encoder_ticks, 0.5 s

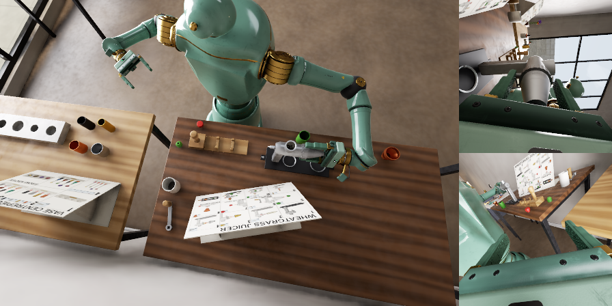R joints -35 37 59 121 -75 106 -96, 280 -364 98, 37 91 -18, 89 -41 -21, 110. L joints 135 113 -123 90 -155 -113 -163, 347 458 160, 28 -96 0, -28 -8 96, 73. Torso joints 220. Base. Camera 668 333 949, -24 -17 -96, -42 91 -5
1654,2464,2722,3429,1200,3249,954,110,3588,3337,649,3078,288,757,199,73,220,0,0,2048

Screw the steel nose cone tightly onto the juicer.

1653,2464,2724,3430,1200,3249,955,110,3369,3291,760,3075,364,773,748,73,220,0,0,2048
